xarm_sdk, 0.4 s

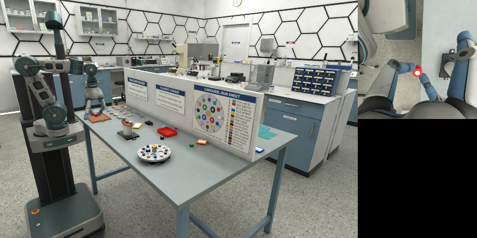R 269 239 1019, 0 0 -100, 70 72 -1, 20, tips 0 -19 157, 117 0 144, 0 19 157, -117 0 144. Base. Camera 1511 -131 1407, -73 60 -33, 63 78 2
arm.set_servo_cartesian([269.5, 239.2, 1018.6, -179.7, 0.0, 135.9])
arm.set_gripper_position(104)
arm.move_thumb(0.0, -19.2, 156.9)
arm.move_index(116.9, 0.0, 143.7)
arm.move_middle(0.0, 19.5, 156.7)
arm.move_ring(-117.0, 0.0, 144.4)
base.move(0.0, 0.0, 0.0)

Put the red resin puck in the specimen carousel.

arm.set_servo_cartesian([270.0, 239.2, 1018.4, -179.7, 0.0, 135.9])
arm.set_gripper_position(25)
arm.move_thumb(0.0, -12.9, 153.8)
arm.move_index(116.3, 0.0, 144.1)
arm.move_middle(0.0, 8.0, 151.1)
arm.move_ring(-116.9, 0.0, 144.4)
base.move(127.9, 0.0, 0.0)
